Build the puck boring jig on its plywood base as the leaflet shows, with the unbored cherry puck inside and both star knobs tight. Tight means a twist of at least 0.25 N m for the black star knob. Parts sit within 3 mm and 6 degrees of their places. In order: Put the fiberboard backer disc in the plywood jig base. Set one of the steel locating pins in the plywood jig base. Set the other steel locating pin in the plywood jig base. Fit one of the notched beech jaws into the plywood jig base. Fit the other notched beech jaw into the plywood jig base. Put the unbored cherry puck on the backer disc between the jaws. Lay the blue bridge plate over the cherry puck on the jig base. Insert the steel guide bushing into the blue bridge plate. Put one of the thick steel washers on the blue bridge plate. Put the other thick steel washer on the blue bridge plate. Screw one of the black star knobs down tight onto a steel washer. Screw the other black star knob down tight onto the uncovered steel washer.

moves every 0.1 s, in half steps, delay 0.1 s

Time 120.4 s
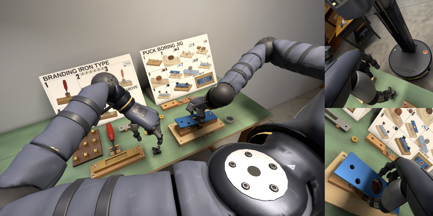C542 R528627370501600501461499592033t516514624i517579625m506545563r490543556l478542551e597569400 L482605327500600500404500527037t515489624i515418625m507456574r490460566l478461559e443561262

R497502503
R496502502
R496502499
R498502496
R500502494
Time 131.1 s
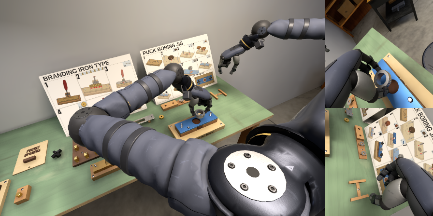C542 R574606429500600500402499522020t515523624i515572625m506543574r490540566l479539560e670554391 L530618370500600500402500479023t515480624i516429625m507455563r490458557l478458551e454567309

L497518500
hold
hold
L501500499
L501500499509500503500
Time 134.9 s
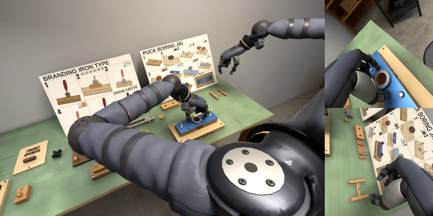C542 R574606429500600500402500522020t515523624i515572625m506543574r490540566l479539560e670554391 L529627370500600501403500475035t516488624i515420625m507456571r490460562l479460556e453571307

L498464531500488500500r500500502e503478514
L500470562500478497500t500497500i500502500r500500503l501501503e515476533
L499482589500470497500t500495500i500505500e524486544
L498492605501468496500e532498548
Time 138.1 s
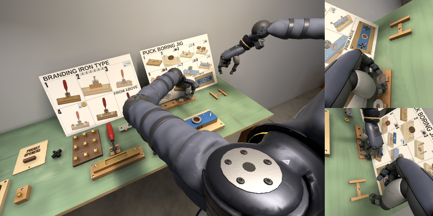C542 R574606429500600500402500522020t515523624i515572625m506543574r490540566l479539560e670554391 L529638424505600505437507423009t515471624i516437625m506456572r490460564l479461558e478577333

L501488499500498500500m500500497r500500497l501500497
L501472496m500500497e489476498
L506456479500494500500i501511497m500500497r500500497e474462490
L517446455500492500500m500500497r500499497l500500498e463452482
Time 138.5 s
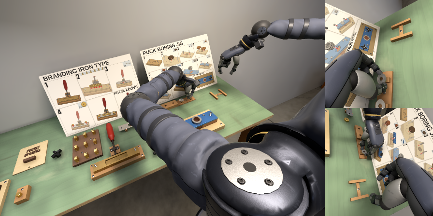C542 R574606429500600500402500522020t515523624i515572625m506543574r490540566l479539560e670554391 L529635423504600505438507422009t515471624i516437625m506457569r490460561l479461555e477575333

L524448433500490500500e454444471
L531452417500488500500m500500497r500499497l500499498e453450465
L535460407499488499500e459462465
L536468405499488499500
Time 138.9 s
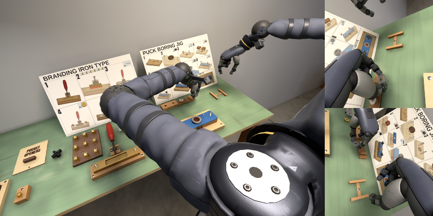C542 R574606429500600500402500522020t515523624i515572625m506543574r490540566l479539560e670554391 L535624408504600506444507417009t515471624i515438625m506456565r490459558l479460553e468564327

L536474405499486499500m500499498r500499499l500499499
L537476404499486499500
L533486408497488500500
L529500418499490501500r499499499l500499499e491508489
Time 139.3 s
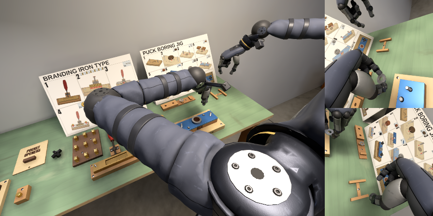C542 R574606429500600500402500522020t515523624i515572625m506543574r490540566l479539560e670554391 L542618387504600507453508412009t515471624i515438625m506455563r490458557l479459551e461561321

L522514444499492501500e496512496
L512524473e499518499
L504520490499498499500e503516500
hold
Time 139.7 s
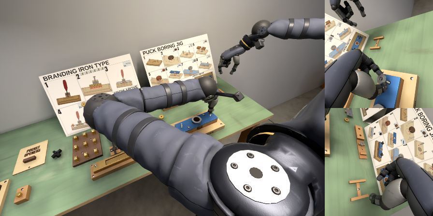C542 R574606429500600500402500522020t515523624i515572625m506543574r490540566l479539560e670554391 L546621377503600506457507410009t515471624i515438625m506455563r490458556l478458551e460564319

hold
hold
L500502500499500501500
L500506500497502503500
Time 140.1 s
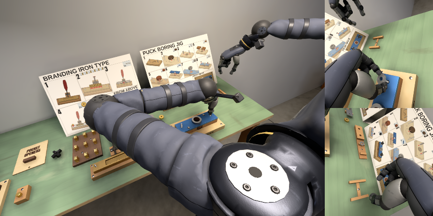C542 R574606429500600500402500522020t515523624i515572625m506543574r490540566l479539560e670554391 L546622377503600506458507410009t515471624i515438625m506455563r490458556l478458551e460565319

L499510501496502504500
L499508501
L500506500
L501508499
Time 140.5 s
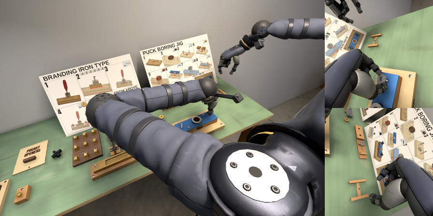C542 R574606429500600500402500522020t515523624i515572625m506543574r490540566l479539560e670554391 L545624377501600504457504410009t515471624i515438625m506455563r490458556l478458551e461565320

L501510499
L500512500
L500512500
L500508500
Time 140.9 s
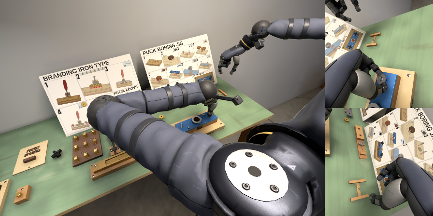C542 R574606429500600500402500522020t515523624i515572625m506543574r490540566l479539560e670554391 L546626377501600504457504410009t515471624i515438625m506455563r490458556l478458551e461566320

L500504500
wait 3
L500498500t501494498i501506498
Lt500499500i500501500
Lt500501500i500499500
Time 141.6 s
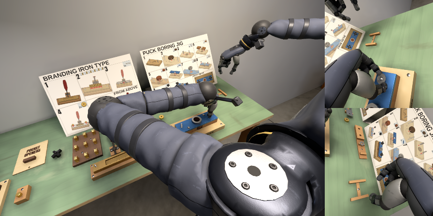C542 R574606429500600500402500522020t515523624i515572625m506543574r490540566l479539560e670554391 L546627377501600504457504410010t515471624i515437625m506455563r490458556l478458551e461567320

Lt500503500i500497500
Lt500504500i500496500
Lt500506500i500493500m500500502r500501502l500501501
Lt500503500i500495500r500501504l500502504
